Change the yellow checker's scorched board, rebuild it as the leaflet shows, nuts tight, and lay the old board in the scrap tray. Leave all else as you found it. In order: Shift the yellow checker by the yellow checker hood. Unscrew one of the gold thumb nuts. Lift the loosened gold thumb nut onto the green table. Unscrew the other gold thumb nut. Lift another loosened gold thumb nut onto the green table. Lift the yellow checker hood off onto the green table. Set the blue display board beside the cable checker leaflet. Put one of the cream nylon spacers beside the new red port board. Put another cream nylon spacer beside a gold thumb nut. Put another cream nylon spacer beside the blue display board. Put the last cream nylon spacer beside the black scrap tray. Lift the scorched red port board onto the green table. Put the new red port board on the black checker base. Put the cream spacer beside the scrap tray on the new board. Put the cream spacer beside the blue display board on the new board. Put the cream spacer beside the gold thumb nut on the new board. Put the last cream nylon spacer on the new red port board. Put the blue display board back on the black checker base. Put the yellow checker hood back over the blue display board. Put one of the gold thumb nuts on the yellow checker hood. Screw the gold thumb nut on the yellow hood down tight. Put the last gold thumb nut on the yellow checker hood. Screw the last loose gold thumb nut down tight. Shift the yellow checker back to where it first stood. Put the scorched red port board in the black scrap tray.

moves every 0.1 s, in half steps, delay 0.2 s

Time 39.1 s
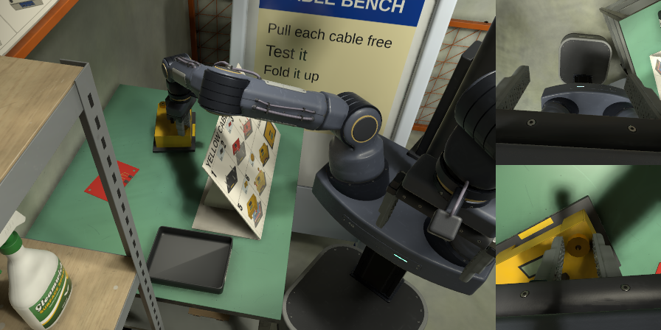C548 R459730487500600500468500405029e493641424 L564623320500600500425500566110e633592344

hold
R504498498501492502500
R504498498501454502500e501496502
R504498498500410500500
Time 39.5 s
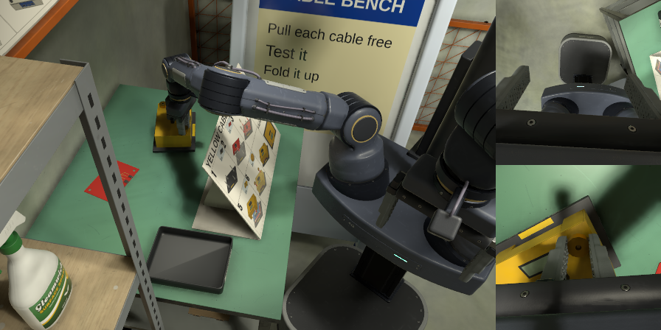C548 R459730487499600501473500404023e493640424 L563623320500600500425500566110e633592344

R504498498500388500500
R504498498500382500500e507476519
R504498498499384498500
R504498498499384498500
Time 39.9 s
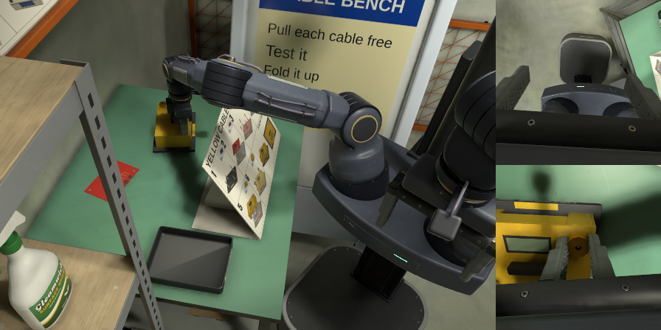C548 R459730487499600500540501409023e495636427 L564623320500600500425500566110e633592344

R504498498500382500500
R504498498500382500500e509478523
R504498498499386498500
R504498498499384498500
